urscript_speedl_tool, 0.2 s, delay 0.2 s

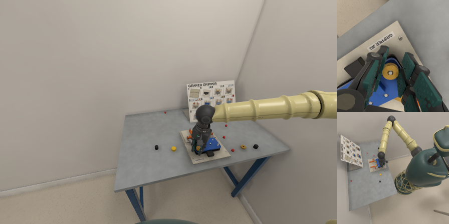R 162 515 395, 0 100 0, -80 0 59, 26. Base. Camera 576, 0 57 82, 100 0 0

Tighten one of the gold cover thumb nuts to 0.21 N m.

speedl(in_tool([-0.006, 0.027, 0.000, 0.00, 0.01, 1.98]), a=5)
rq_move(255)
set_base([0.000, 0.000, 0.00])
